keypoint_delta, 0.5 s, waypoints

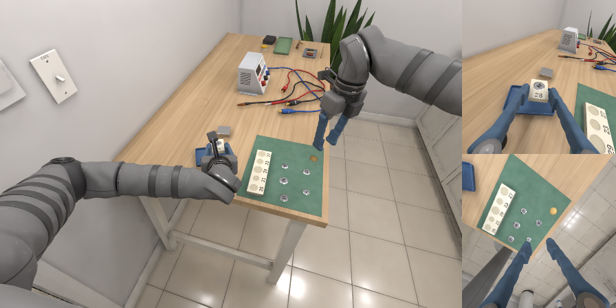R 268 440 470, 0 100 1, 89 0 45, 34. L -44 539 541, -8 42 90, 100 2 8, 43. Camera 605, 0 72 69, 100 0 0

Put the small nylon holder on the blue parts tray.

R500500500500500500500500500 L491514505478500501503500498
